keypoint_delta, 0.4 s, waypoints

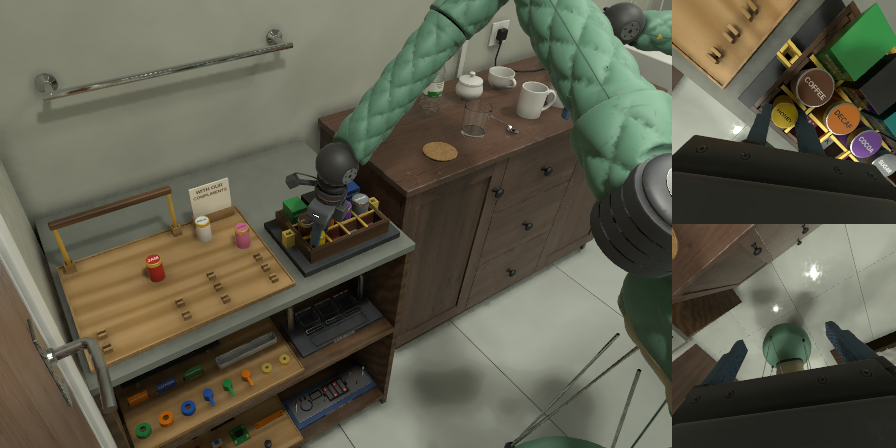R 628 591 1139, 0 100 0, 96 0 26, 110. L -15 795 898, -17 98 8, 42 0 91, 33. Base. Camera 1609, 2 65 76, 100 -3 0

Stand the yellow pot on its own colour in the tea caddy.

R500500500500500501500501501 L500501500497500495502500506 B500500500
